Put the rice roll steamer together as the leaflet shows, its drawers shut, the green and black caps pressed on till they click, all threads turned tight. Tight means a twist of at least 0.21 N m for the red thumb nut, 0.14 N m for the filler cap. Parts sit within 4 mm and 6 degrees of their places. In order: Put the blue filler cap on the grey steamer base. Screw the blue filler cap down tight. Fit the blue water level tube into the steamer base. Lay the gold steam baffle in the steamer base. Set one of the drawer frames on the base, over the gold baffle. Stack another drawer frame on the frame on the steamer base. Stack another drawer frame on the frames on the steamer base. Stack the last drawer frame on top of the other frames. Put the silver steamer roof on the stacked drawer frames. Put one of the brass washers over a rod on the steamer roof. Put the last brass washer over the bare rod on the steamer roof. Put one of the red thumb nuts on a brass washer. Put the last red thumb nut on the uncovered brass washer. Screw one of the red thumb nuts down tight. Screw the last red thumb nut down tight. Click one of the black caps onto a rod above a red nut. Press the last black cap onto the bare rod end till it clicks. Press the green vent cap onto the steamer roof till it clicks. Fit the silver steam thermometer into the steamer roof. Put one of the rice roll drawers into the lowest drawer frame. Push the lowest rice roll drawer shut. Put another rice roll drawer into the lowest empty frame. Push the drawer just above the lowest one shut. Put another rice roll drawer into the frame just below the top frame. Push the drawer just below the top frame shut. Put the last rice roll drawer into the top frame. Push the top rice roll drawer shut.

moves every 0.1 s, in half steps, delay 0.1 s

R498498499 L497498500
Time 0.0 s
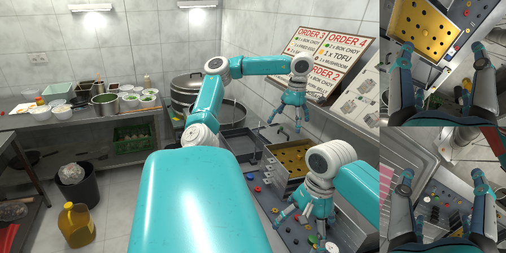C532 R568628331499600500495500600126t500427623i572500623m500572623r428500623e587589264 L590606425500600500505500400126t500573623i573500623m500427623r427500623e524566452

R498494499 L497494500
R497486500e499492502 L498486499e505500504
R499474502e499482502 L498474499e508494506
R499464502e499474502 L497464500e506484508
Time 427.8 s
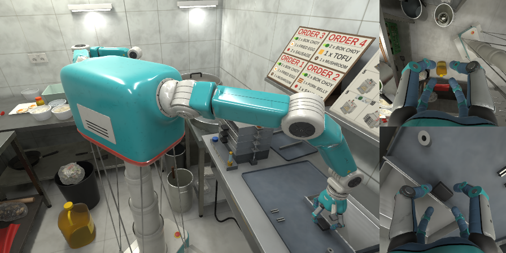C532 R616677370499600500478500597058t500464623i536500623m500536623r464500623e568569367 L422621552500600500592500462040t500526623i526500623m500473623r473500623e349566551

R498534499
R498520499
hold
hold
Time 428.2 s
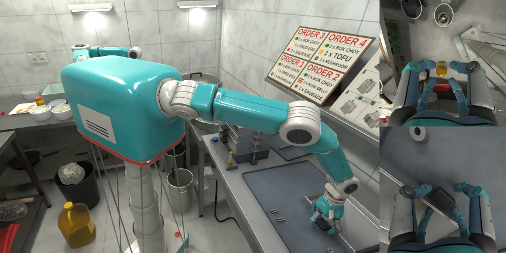C532 R616684370499600500478500598058t500464623i536500623m500536623r464500623e569576369 L422621552500600500592500462040t500526623i526500623m500473623r473500623e349566551

hold
Rt500505500i494500500m500495500r506500500
hold
Rt500505500i494500500m500495500r506500500
Rt500505500i494500500m500495500r506500500
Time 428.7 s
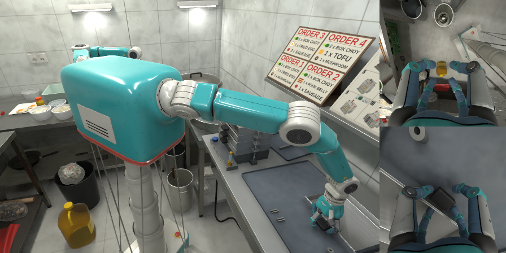C532 R616684370499600500478500598050t500468623i531500623m500532623r468500623e569576369 L422621553500600500592500462040t500526623i526500623m500473623r473500623e349566551

Rt500505500i494500500m500495500r506500500
Rt500501500i494500500m500495500r506500500
Ri494500500m500495500r506500500
Rt500499500i494500500m500495500r506500500
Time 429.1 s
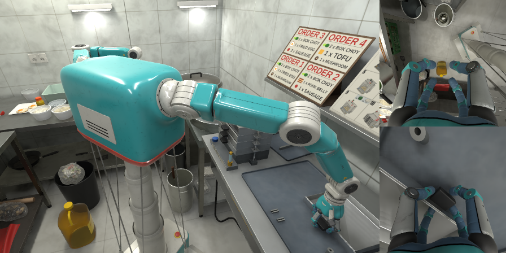C532 R616683370499600499478500598043t500471624i525500624m500527623r474500624e569576369 L422621552500600500592500462040t500526623i526500623m500473623r473500623e349566551

Ri494500500m500501500r501500500
Rt500502499i498500499m500499499r503500499
Rt500515494i481500490m500481491r521500490
Rt500525488i468500479m500467481r534500479
Rt500525488i467500477m500466480r535500477
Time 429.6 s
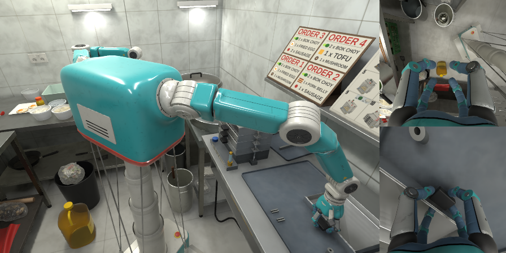C532 R616684370499600500478500598040t500472623i521500623m500525623r476500624e569576369 L422621552500600500592500462040t500526623i526500623m500473623r473500623e349566551

Ri467500478r534500478
Ri468500479m500468481
hold
R498498499
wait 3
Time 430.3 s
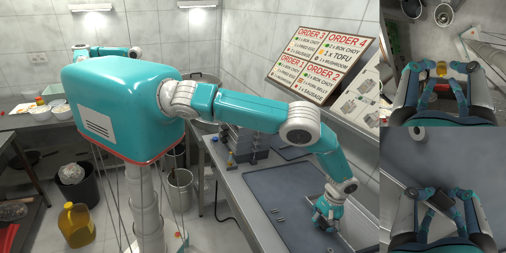C532 R616684370499600500478500598038t500473622i520500622m500524622r477500623e569576369 L422621553500600500592500462040t500526623i526500623m500473623r473500623e349566551

R498476499
R498456499
R496452502
R491458511t500525487i467500478m500466479r536500476
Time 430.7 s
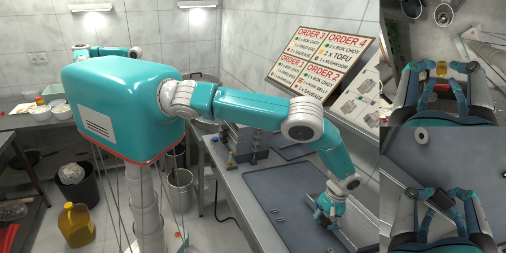C532 R616678370499600499478500598038t500473622i520500622m500524622r477500623e568572368 L422621553500600500592500462040t500526623i526500623m500473623r473500623e349566551

R480456520t500528485i464500474m500463475r539500472
R471450531501502498500t500531482i461500469m500460470r542500466
R457440545t500532481i460500467m500458468r543500464
R442432556500502497500
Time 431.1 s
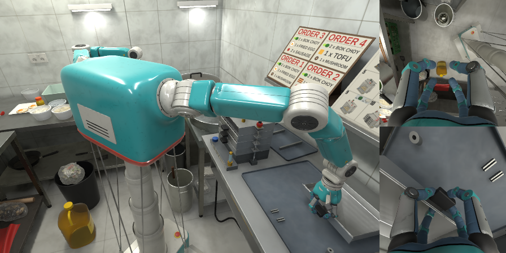C532 R611669375499600499479500598037t500473622i520500622m500524622r477500623e566562364 L422622553500600500592500462040t500526623i526500623m500473623r473500623e349566551

R436424564501504496500i460500468
R433422567
R432420568501504498500
R430420567500506497500
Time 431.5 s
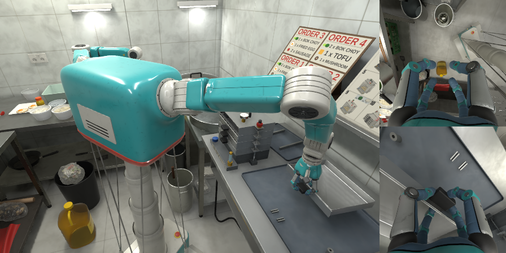C532 R597653389500600499481501598037t500473622i520500622m500524622r477500623e559550356 L422621552500600500592500462040t500526623i526500623m500473623r473500623e349566551

R430420567500506497500
R433420567500506497500
R435418568
R433418569501504498500
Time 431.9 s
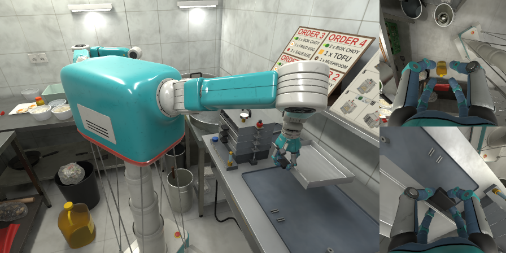C532 R582636403502600498485502599037t500473622i520500622m500524622r477500623e553544351 L422621552500600500592500462040t500526623i526500623m500473623r473500623e349566551

R432422571498504499500
R429426574498504499500
R427430577498502499500
R427438577498502499500
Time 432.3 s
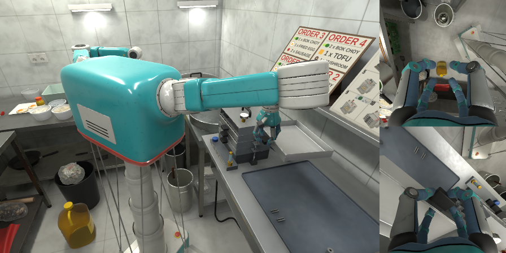C532 R567620419503600497487503599037t500473622i520500622m500524622r477500623e554543352 L422621552500600500592500462040t500526623i526500623m500473623r473500623e349566551

R423448579498500499500
R416456581498498499500
R412464580497498497500e549498612
R407472579497496497500e542492627
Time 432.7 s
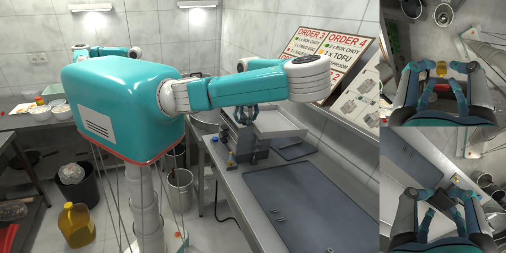C532 R549610436504600495486505599037t500473622i520500622m500524622r477500623e564545367 L422621552500600500592500462040t500526623i526500623m500473623r473500623e349566551

R406478577498496499500e529494640
R401484573497496500500i460500469e516494645
R399490569499494502500e498496651
R396498567499494502500e485496647
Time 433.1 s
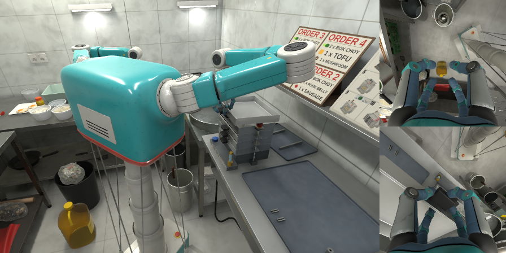C532 R528606453504600492483508598037t500473622i520500622m500524622r477500623e571543398 L422622553500600500592500462040t500526623i526500623m500473623r473500623e349566551

R397514560500494500500e472504641
R398532552503492500500e463514634
R405554540506492500500e460530618
R414568530508494499500e457540603
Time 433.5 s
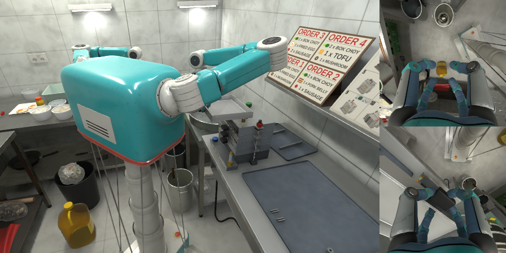C532 R506611466504600493478508597037t500473622i520500622m500524622r477500623e565545429 L422621553500600500592500462040t500526623i526500623m500473623r473500623e349566551

R428578523510494498500e456550589
R443578517510494498500e458554572
R461568512507496498500
R479554509507498498500i461501470
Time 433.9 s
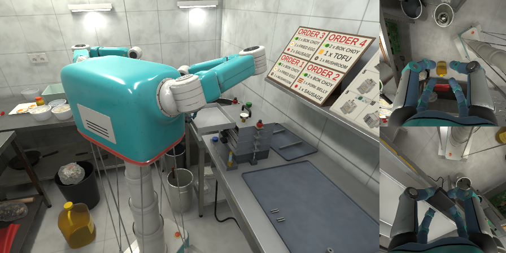C532 R491631472505600499474502596037t500473622i520500622m500524622r477500623e554558451 L422622553500600500592500462040t500526623i526500623m500473623r473500623e349566551

R498536509
R510520506504498498500
R509508502
R503498500
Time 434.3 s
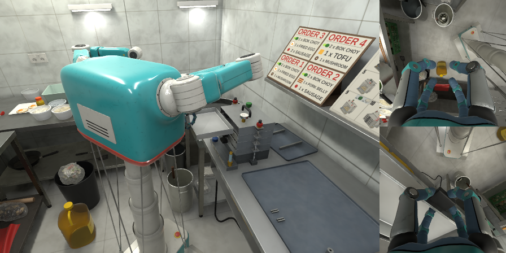C532 R492637474505600502473500596037t500473622i520500622m500524622r477500623e554562451 L422622553500600500592500462040t500526623i526500623m500473623r473500623e349566551

hold
hold
R501496498
R504498501500500497500
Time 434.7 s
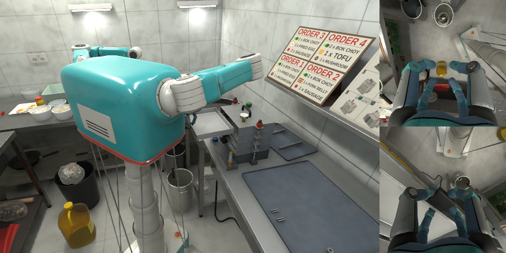C532 R492637474505600502473500596037t500473622i520500622m500524622r477500623e554562451 L422622553500600500592500462040t500526623i526500623m500473623r473500623e349566551

R507500501
R509500502498500499500
R509500502498500499500
R509500502
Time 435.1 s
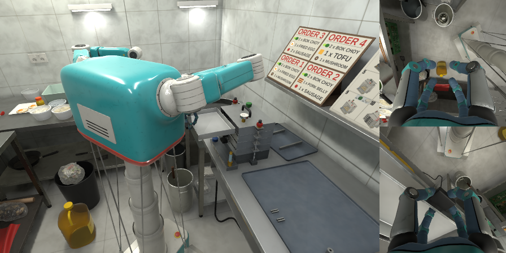C532 R494637474506600501473501596037t500473622i520500622m500524622r477500623e555562450 L422622553500600500592500462040t500526623i526500623m500473623r473500623e349566551

R509500502500500497500t500532480i461501471r543501463
R509500502
R510498501498500499500
R510496501
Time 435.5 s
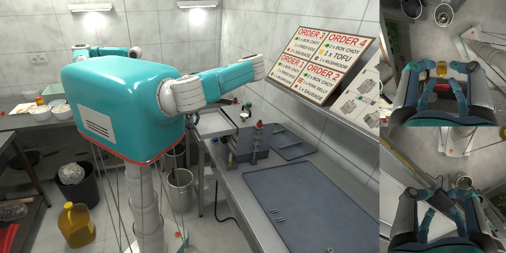C532 R496638475506600500473502596037t500473622i520500622m500524622r477500623e556562449 L422622553500600500592500462040t500526623i526500623m500473623r473500623e349566551

R510496501
R510496498
R507496495
R505496494500502497500
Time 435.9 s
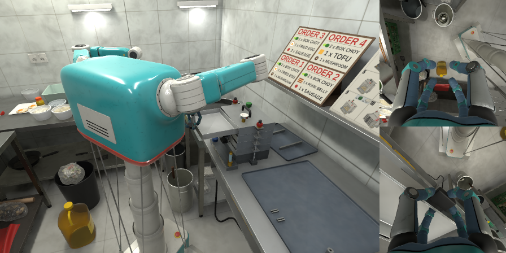C532 R499638475506600499473502596037t500473622i520500622m500524622r477500623e557562448 L422622553500600500592500462040t500526623i526500623m500473623r473500623e349566551

R504496495
R504496498501502498500
R506496502501504498500
R506496505
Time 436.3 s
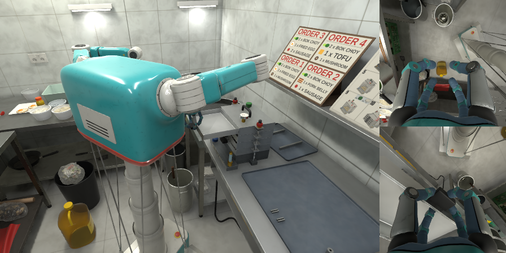C532 R500638475506600499474502597037t500473622i520500622m500524622r477500623e558562447 L422622553500600500592500462040t500526623i526500623m500473623r473500623e349566551

R506496508501504498500
R505496507i461501472r543501463
R503496503
hold
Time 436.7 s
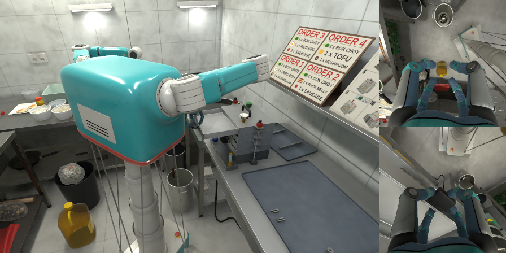C532 R501638476506600500476502597037t500473622i520500622m500524622r478500623e559562446 L422622553500600500592500462040t500526623i526500623m500473623r473500623e349566551

hold
R503496500
R520496507498502499500
R544496513
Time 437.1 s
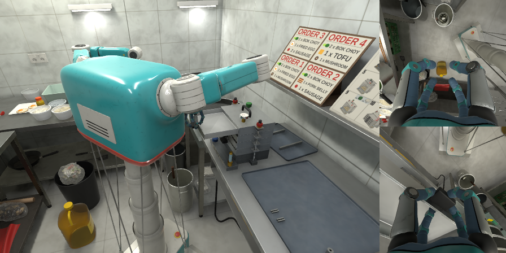C532 R502638477506600499476502597037t500473622i520500622m500524622r478500623e559562446 L422622553500600500592500462040t500526623i526500623m500473623r473500623e349566551

R562496516500502497500
R571498518
R574498518
R575496516
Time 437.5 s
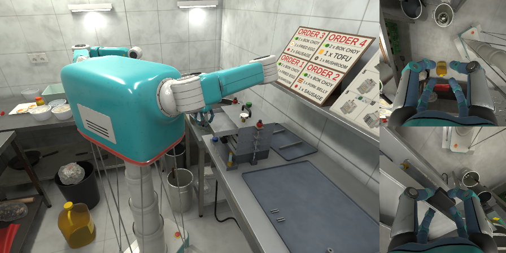C532 R516638481506600499478503597037t500473622i520500622m500524622r478500623e563561439 L422622553500600500592500462040t500526623i526500623m500473623r473500623e349566551

R569496514i461501472m500458467r543501462
R558498512i461501472r543501462
R533496507i461501472r543501462
Ri461501472r543501462
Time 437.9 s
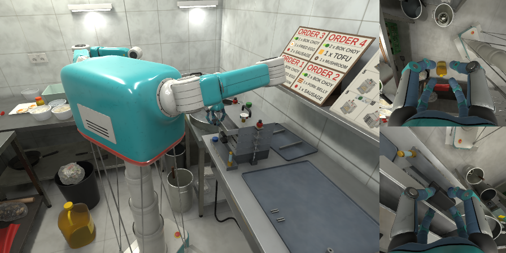C532 R530639484506600499478503597037t500473622i520500622m500524622r478500623e567560431 L422622553500600500592500462040t500526623i526500623m500473623r473500623e349566551

Ri461501472r543501462
Ri461501473r543501462
Ri461501473r543501462
R498496499500500500500t500518492i478501489m500475487r527501485
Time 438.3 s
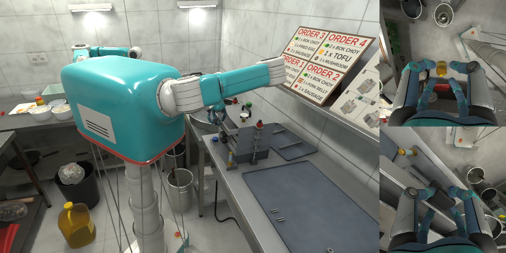C532 R530639484506600499478503597037t500473622i520500622m500524622r478500623e567560431 L422622553500600500592500462040t500526623i526500623m500473623r473500623e349566551

Rt500501500i499500500m500499500r501500500
R498486499t500499500i501500500m500501500r499500500
R498474499t500498500i502500500m500502500r498500500
R494466498t500497499i503500499m500503499r498500499e496478502
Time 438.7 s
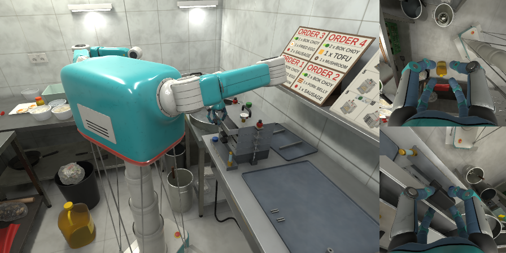C532 R530637484506600499478503597042t500471623i522500623m500526623r475500624e568560430 L422622553500600500592500462040t500526623i526500623m500473623r473500623e349566551

R488464495t500493500i511500500m500507500r490500499e495476503
R471470491i512500500m500508500e494480508
R445482485t500498501m500506501r493500500
R429494482r497500500
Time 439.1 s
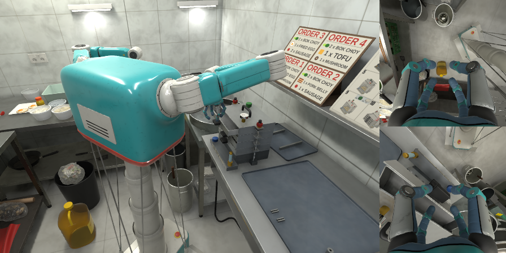C532 R526631483506600499478503597054t500465623i531500623m500532622r467500623e567555431 L422622553500600500592500462040t500526623i526500623m500473623r473500623e349567551

R426504482
R436516485m500501500
R457532489
R482538493t500499500
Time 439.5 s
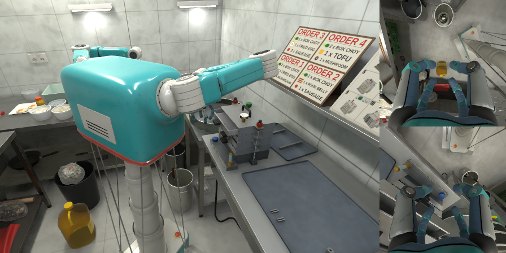C532 R511635480507600499478503597055t500466623i535500623m500534623r466500623e562558440 L422622553500600500592500462040t500526623i526500623m500473623r473500623e349567551

R508534499
R532520506
R548508509
R551500511
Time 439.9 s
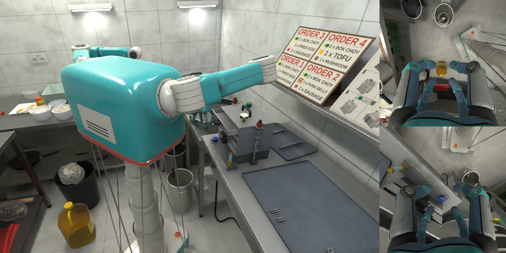C532 R515640480506600499478503597056t500465623i535500623m500535623r466500623e563561439 L422622553500600500592500462040t500526623i526500623m500473623r473500623e349567551

R549500510
R540500508
R527500505r498500500
R519500503
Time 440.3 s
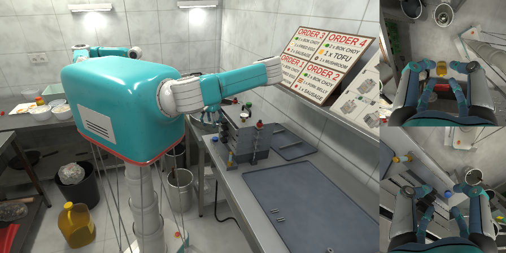C532 R525640483506600499478503597056t500465623i535500623m500535623r467500623e566561433 L422621553500600500592500462040t500526623i526500623m500473623r473500623e349567551

R512502502
R507500501r498500501
R503500500r497500501
Rr496500501
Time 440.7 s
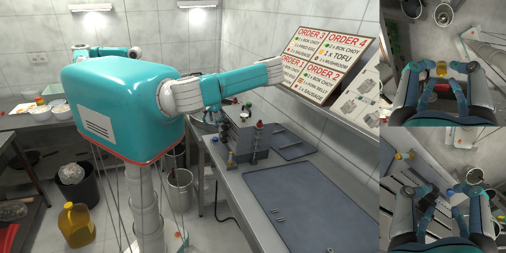C532 R526640483507600499478503597056t500465623i535500623m500535623r468500623e567561433 L422622552500600500592500462040t500526623i526500623m500473623r473500623e349567551

hold
Rr495500501
R487498497t500492500i509500500m500509500r485500501
R464494490t500483500i517500500m500517500r474500499e491494516
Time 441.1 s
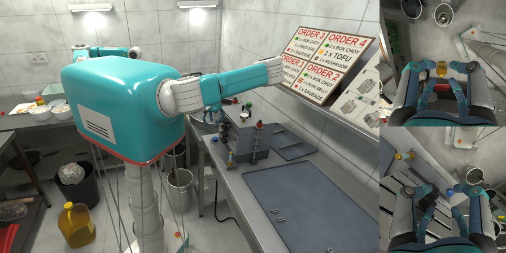C532 R526640483507600499478503598057t500465623i535500623m500535623r467500623e566561433 L422621552500600500592500462040t500526623i526500623m500473623r473500623e349567551

R444482486r477500499e488486524
R436464485i510500500r491500499
R442454485r501500500
R453460487
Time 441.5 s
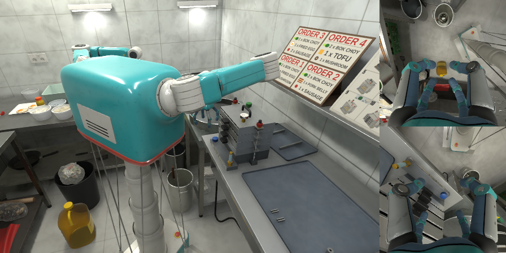C532 R515635480506600499478503597088t500449623i550500623m500550623r445500623e564558437 L422621553500600500592500462040t500526623i526500623m500473623r473500623e349566551

R470472493
R485486496
hold
hold
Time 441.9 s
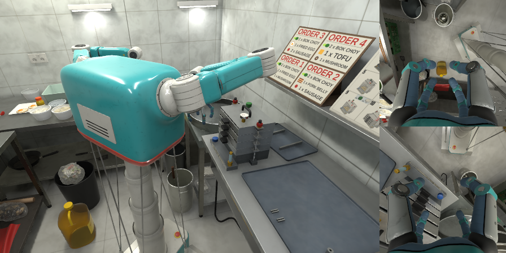C532 R509630479506600499478503597090t500448623i551500623m500551623r448500623e562555440 L422622553500600500592500462040t500526623i526500623m500473623r473500623e349566551

hold
hold
hold
hold
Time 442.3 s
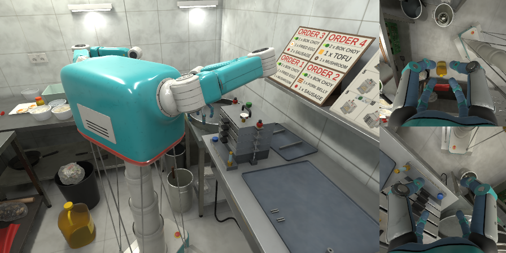C532 R509630479506600499478503597090t500448623i551500623m500551623r448500623e562555440 L422622553500600500592500462040t500526623i526500623m500473623r473500623e349566551

hold
hold
hold
hold
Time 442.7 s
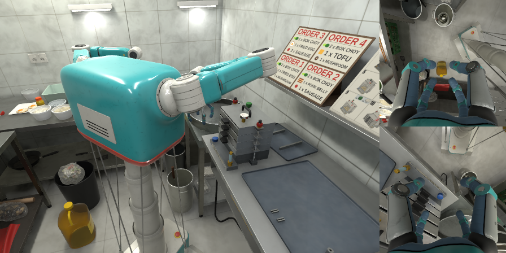C532 R509630479506600499478503597090t500448623i551500623m500551623r448500623e562555440 L422622553500600500592500462040t500526623i526500623m500473623r473500623e349566551

done
